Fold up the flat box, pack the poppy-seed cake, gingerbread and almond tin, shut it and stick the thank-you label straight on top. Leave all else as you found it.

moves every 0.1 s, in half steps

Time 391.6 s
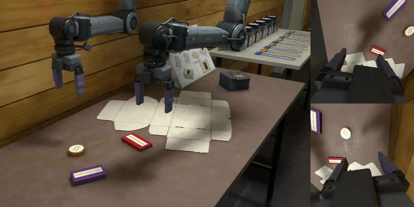C523 R426604521500600500417500556094e468557601 L501600479500600500417500555094e567558540

hold
E492500
E473499
E444499
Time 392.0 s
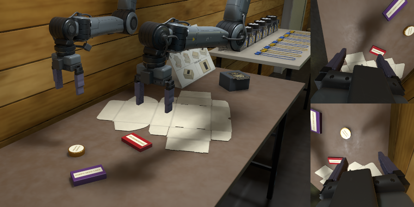C523 R426604521500600500417500556094e468557601 L501600479500600500417500555094e567558539

E413498
E385498
E363497
E349497
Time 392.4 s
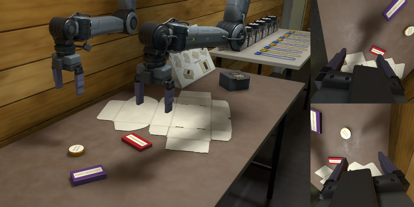C523 R426604521500600500417500556094e468557601 L501600479500600500417500555094e567558539

E345496
E350496
E363497
E385498
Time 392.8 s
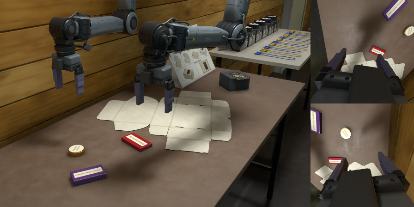C523 R426604521500600500417500556094e468557601 L501600479500600500417500555094e567558540

E413498
E447499
hold
hold
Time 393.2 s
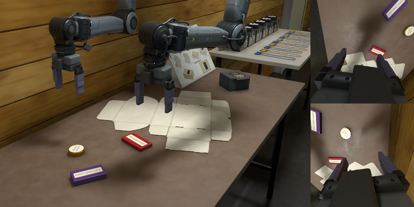C523 R426604521500600500417500556094e468557601 L501600479500600500417500555094e567558540

hold
hold
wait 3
B498502497
B495506490
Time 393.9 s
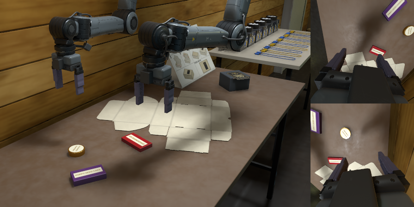C523 R426603522500600500417500556094e469557601 L500600479500600500417500556094e567558539

B490512482
B485518473
B481523465
B478528458
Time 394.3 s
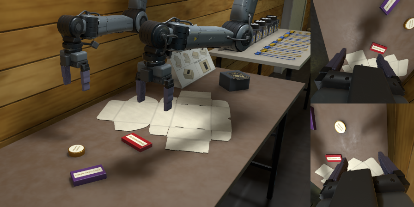C523 R431604533500600500423500563094e479557607 L501600484500600500423500563094e572557538

B475533452
B472537446
B469541439
B466544434
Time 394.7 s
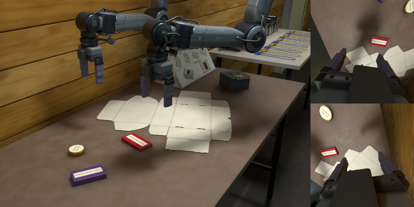C523 R443604554500600500435500576094e502557617 L503600493500600500435500576094e582557534

B464547430
B462551426
B461553423
B461554421
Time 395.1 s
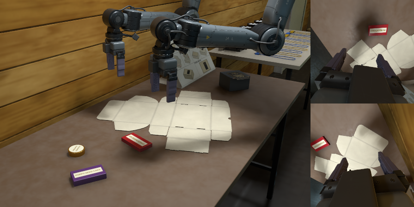C523 R464604577500600500455500589094e535557625 L509600503500600500454500589094e594557525

B460554420
B460555420
B460555420
B461554422
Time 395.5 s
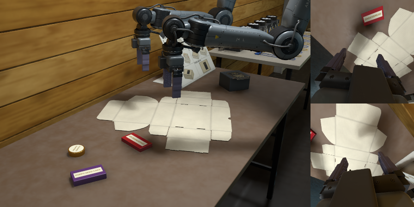C523 R492604595500600500478500598094e573557624 L517600513500600500478500598094e605557513

B462552424
B463550427
B464547430
B467543435
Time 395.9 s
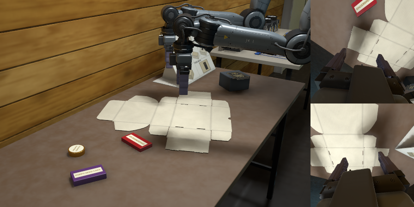C523 R520604605500600500500500600094e606557615 L526600520500600500500500600094e612557500

B469540440
B472536446
B475532453
B479527460
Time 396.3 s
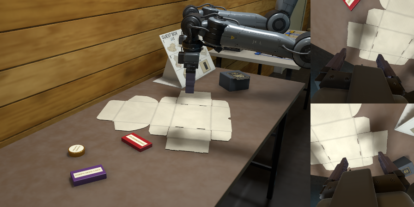C523 R541604609500600500516500599094e629557604 L533600523500600500516500599094e615557489

B483521467
B487516475
B491511483
B495506491
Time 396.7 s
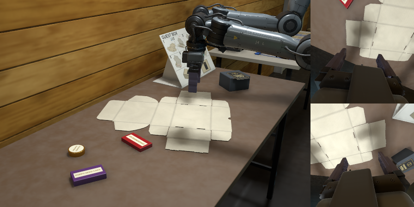C523 R550604609500600500523500597094e639557597 L536600524500600500523500597094e616558484

hold
hold
hold
hold
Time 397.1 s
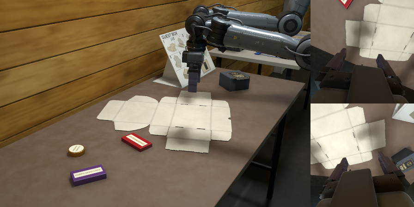C523 R550604609500600500523500597094e639557597 L536600525500600500523500597094e616558484

hold
R474498504501500514500 L474496512507500513500
R451498503504500526460 L452494522512500526460
R461516485503500520460 L463498509513500528460
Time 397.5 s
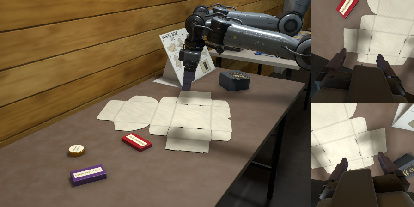C523 R543604610489599502523501597094e639557597 L530599528488599506523497597094e616557484

R484538461502500508460 L490508484511500522460
R511554444499500494500 L529518456504500509500
R526558438499500486500 L557524437498500499460
R530560437498500484460 L567528428496500493460
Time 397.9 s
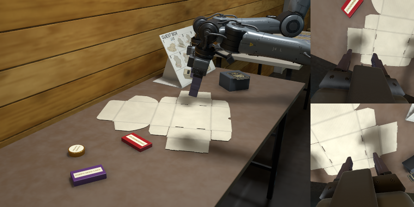C523 R546616597494600501523500597057e640557595 L537604517483598508524496597054e628560478

R531556441496500484460 L571528427496500493460
R518532463498500490460 L570526430496500493460
R505510488499500496460 L569528428496500493468
R500500502500500500460 L568528430496500493500
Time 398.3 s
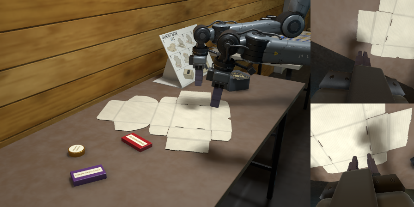C523 R549622591500600500524500597023e639557593 L553610501488599506524497597000e645560473

R500498502500500500470 L569528428496500491500
L569526428496500491500
L567526428496500493500
L569528428496500493500
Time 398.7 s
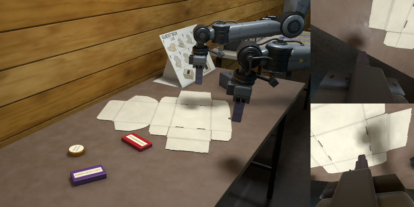C523 R549621591500600500523500597000e639557593 L568616485494600503524498597000e660557473

L570526430496500493500
L568526430496500493500
L562524434496500493500
L539516458
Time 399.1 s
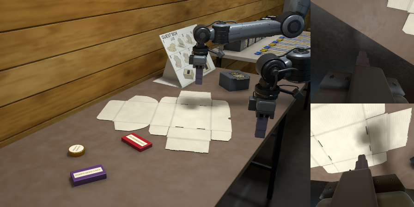C523 R549621591500600500523500597000e639557593 L583621470500600501524499597000e671552478

L513506487498500499500
hold
hold
B501500500
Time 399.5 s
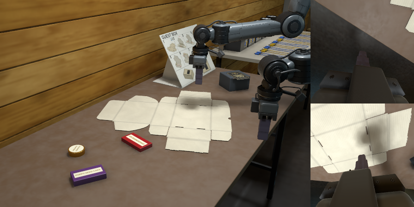C523 R549621591500600500523500597000e639557593 L583622469500600500524500597000e672552477

B508499494
B521498485
B535496474
B546495466
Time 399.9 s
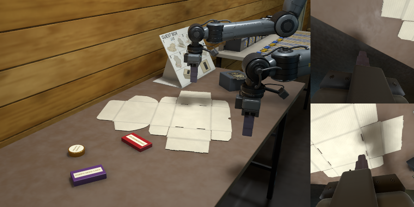C523 R543622601500600500529500596000e634557596 L569622478500600500529500596000e662552480

B553494460
B557493458
B557493458
B553494461
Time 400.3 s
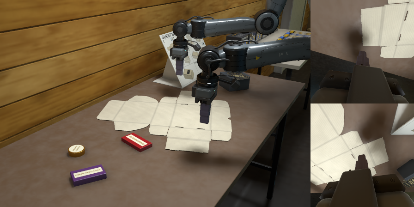C523 R529621625500600500541500591000e619557608 L539622499500600500541500591000e632552489

R502502499 B544495467
B532497476
B518498486
hold
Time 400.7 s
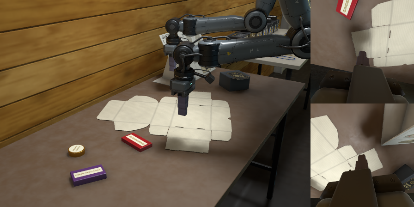C523 R523621638500600500547500588000e611557617 L525621512500600500547500588000e614552496

hold
hold
hold
hold
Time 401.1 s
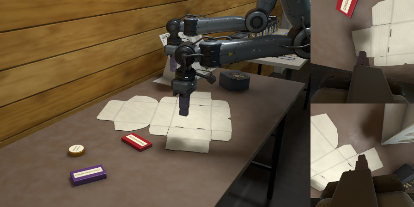C523 R524622637500600500547500588000e611557616 L527622511500600500547500588000e615552496

hold
hold
hold
R500502500 L500502500
R500514500e500514500 L500514500e500514500
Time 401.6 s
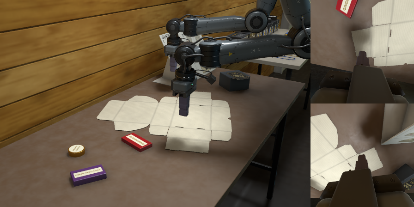C523 R524622637500600500547500588000e611557616 L527622511500600500547500588000e615552496

R500530500e500532500 L500530500e500532500
R500542500e500542500 L500542500e500542500
R500550500e500542500 L500550500e499542498
R500550500e500540500 L500550500e499542498
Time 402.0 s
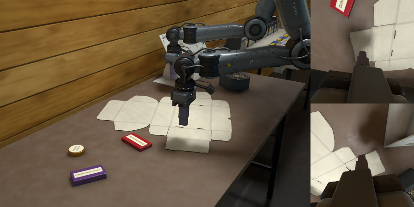C523 R524632637500600500547500588000e611565617 L527632511500600500547500588000e615560496

R500542500e500540500 L500542500e500540500
R500534500e500540500 L500534500e500540500
R500524500e502540499 L500524500e502538504
L500512500e502522504
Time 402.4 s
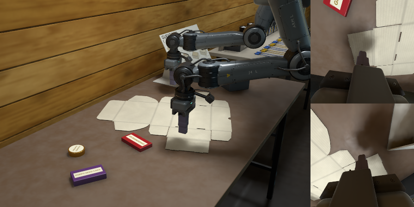C523 R524639637500600500547500588000e611574616 L527639511500600500547500588000e615569496

R500502500 L500502500e501504502
hold
hold
hold
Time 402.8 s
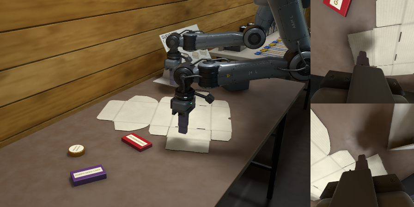C523 R524639637500600500547500588000e611574616 L527639511500600500547500588000e615569497

R502538495 L505538497
R503568492 L509570495500498500500
R504550491500498500500 L509556495
R501514497 L504530498
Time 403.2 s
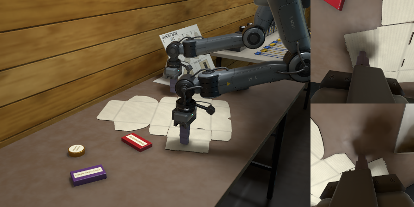C523 R524649635500600500546500589000e610574616 L528650510500600500546500589000e614570494

L498518501
L498516501
L500512500
hold
hold
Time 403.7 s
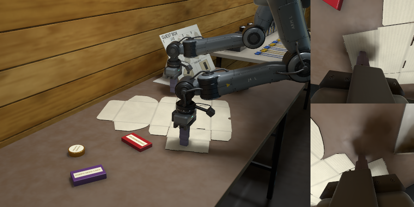C523 R524649636500600500546500589000e610574616 L528651510500600500546500589000e613570494

hold
R501512502 L500510500
R509522500 L500508500
R539516497
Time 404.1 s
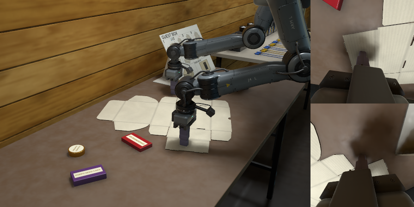C523 R526652635500600500546500589000e611574616 L528651510500600500546500589000e613570494

R571506494
R588502492
R588500492
R587500490
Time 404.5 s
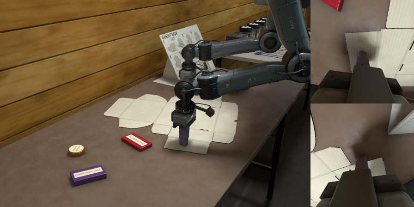C523 R544652634500600500546500589000e628578612 L528651510500600500546500589000e613570494

R588502487
R588502483
R587502481
R584500479
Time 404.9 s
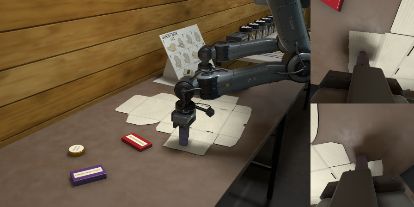C523 R564652630500600500546500589000e647577608 L528651510500600500546500589000e613570494

R584500474
R582502471
R577502471
R547500482
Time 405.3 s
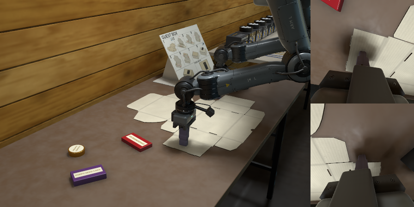C523 R580652623500600500546500589000e664573604 L528651510500600500546500589000e613570494

R515500494
hold
hold
R486470487500500500540 L496478514500506500500
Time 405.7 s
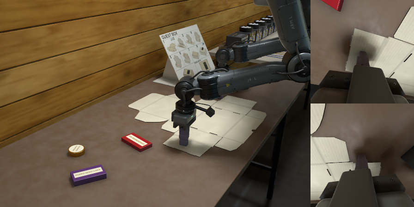C523 R581651623500600500546500589000e666572604 L528651510500600500547500588000e613570494

R471442470500500500540 L489450531500514500500
R452454453500502500540 L474454550500522500500
R440480437500502500540 L466476563500528500500
R431488430500500500540 L463486567500530500500
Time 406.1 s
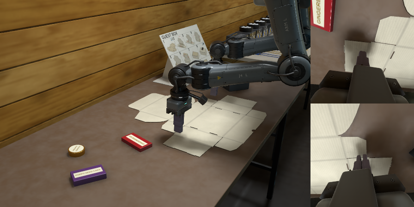C523 R569643611500600500547500588013e661574611 L522643522500600500562500578000e608572492

R433490429500500500540 L464490569502532499500
R433490429498500501540 L467490570502532499500
R433490429498500501540 L467490570500532500500
R432490427500502500531 L467490570500532500500
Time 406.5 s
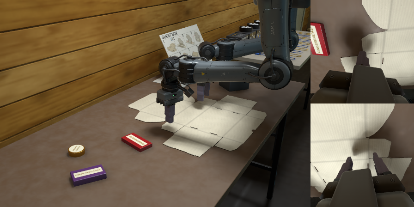C523 R555640595500600500547500588071e645577614 L514640538500600500580500560000e595576494

R438490433 L464488569500530500500
R461494460 L465488571500532500500
R489498488 L467490570502532499500
L469492570502532499500
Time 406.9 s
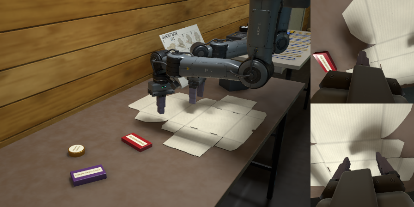C523 R548639588500600501547499588080e634578612 L507638553500600500592500539000e582578501

L470490568500530500500
L479492538500518500500
L492498511
hold
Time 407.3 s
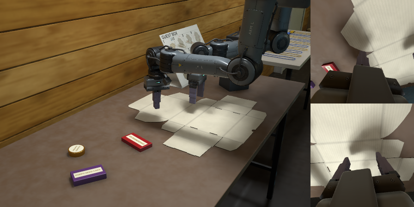C523 R548639588500600501547500588080e634578612 L503637560501600500596500528000e574578507

hold
hold
B509501493
B525503482
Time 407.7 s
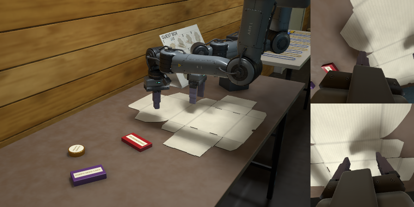C523 R547640589500600500549500587080e634578612 L502637562501600500596499527000e573578507

R491498505 B539505472
B545505468
B543505470
L506502499 B532503478
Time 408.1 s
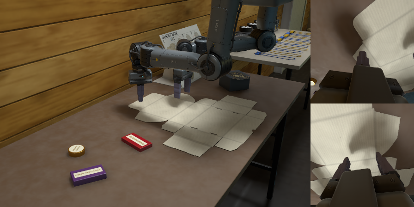C523 R531639604500600501557500583080e622578617 L484637581500600500598500518000e552578518

B515501489
hold
hold
hold
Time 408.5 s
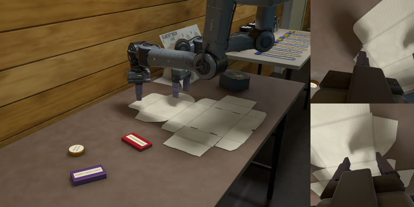C523 R531639605500600500557500582080e620578618 L484637582501600500598499517000e548578521

hold
hold
hold
R501540497 L493502515500514500500
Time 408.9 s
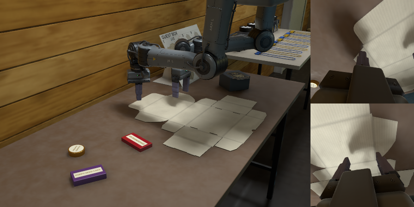C523 R531640605500600501557500582080e620578618 L483637583501600500599500516000e548578521

R499574498 L484504530500530500500
R497564499 L481504535500534500500
R500538500498498501500 L482504534500534500500
R502518499 L483506536500534500500
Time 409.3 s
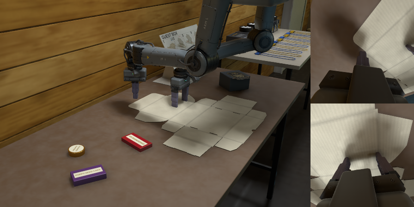C523 R530651605500600500557500582080e618578615 L479638591500600500599500490000e542577526

L483508536500534500500
L483508536500534500500
L483508539500534500500
L485514545502532499500
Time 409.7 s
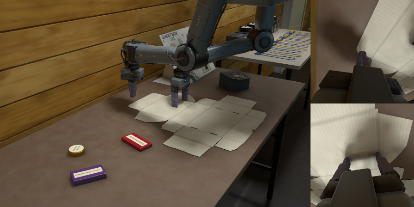C523 R530651605500600500557500582080e618578615 L475640599500600499593499464000e533574532

L486520551501532497500
R503512501500500500500 L488532564498534497500
L490538570498530497500
L493524543499516498500
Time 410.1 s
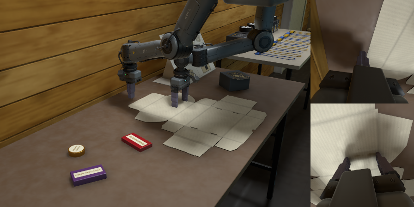C523 R530651605500600500557500582080e618578615 L473647613503600498583496444000e521567543

hold
hold
L501500497502500499500
hold
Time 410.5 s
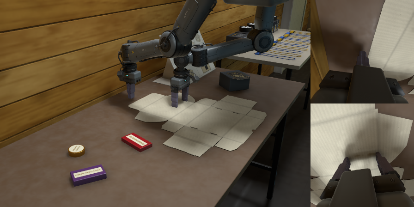C523 R530651605500600500557500582080e618578615 L473647613503600498582496443000e519566545

L500500500
L502504499
L505518494
L510532490
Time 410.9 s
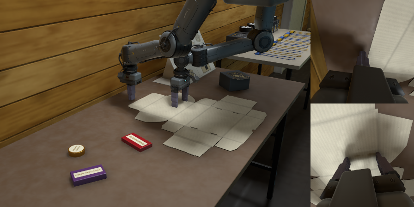C523 R530651605500600500557500582080e618578615 L474650613503600498582496443000e519566545

L513524491
L513508491
L516504489
L518504488
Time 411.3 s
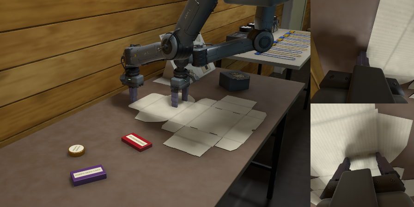C523 R530651605500600500557500582080e618578615 L476652611502600499582497443000e521568542

L512504489
hold
R501512502500500500500 L510498493
L510492493
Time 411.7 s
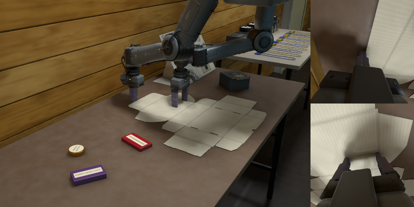C523 R531651605500600500557500582080e618578615 L476651611502600499582498443000e522569541

L511486495
L513482494
L514480493
L516478491
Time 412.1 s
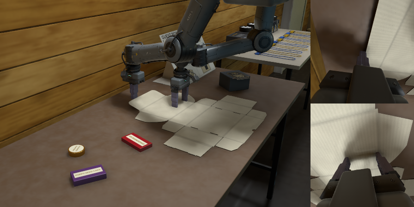C523 R531651605501600500557500582080e618578615 L477646610502600499582498443000e524570540

L524468486
L534458479
L544462472
L551470468
